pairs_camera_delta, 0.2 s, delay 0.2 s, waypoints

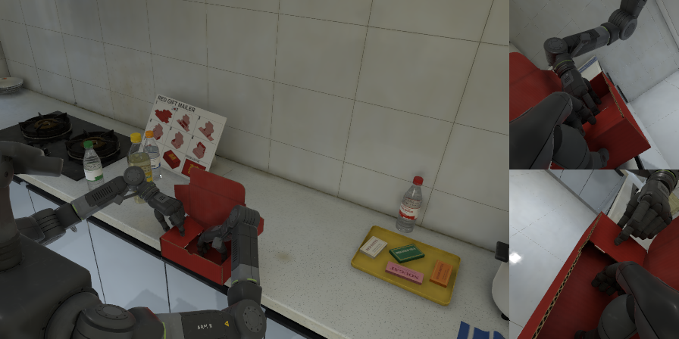R -133 281 1255, -4 85 52, -84 -31 45, 69, tips 15 5 124, 21 89 125, 4 89 125, -12 90 122, -28 92 108. L -258 205 1281, 30 90 30, -81 7 59, 24, tips 15 -21 124, 15 -77 125, 7 -44 71, -10 -41 63, -21 -39 57. Base. Camera 1702, 4 -86 -51

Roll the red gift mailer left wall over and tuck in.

R: position x=+0 y=+8 z=+2 rotation rx=-0.2 ry=-0.4 rz=+0.5 grip=-3 thumb thumb_x=+0 thumb_y=+4 thumb_z=+0 index index_x=+0 index_y=+0 index_z=+0 middle middle_x=+0 middle_y=+1 middle_z=+1 ring ring_x=+0 ring_y=+0 ring_z=+0 little little_x=+0 little_y=+0 little_z=+0 | L: position x=-2 y=+4 z=+5 rotation rx=+3.2 ry=-2.8 rz=+5.1 grip=-19 thumb thumb_x=+0 thumb_y=-5 thumb_z=-1 index index_x=+1 index_y=+9 index_z=-1 middle middle_x=+0 middle_y=+0 middle_z=+0 ring ring_x=+0 ring_y=+0 ring_z=+0 little little_x=+0 little_y=+0 little_z=+0 | base forward=+0 left=+0 turn_left=-0.1
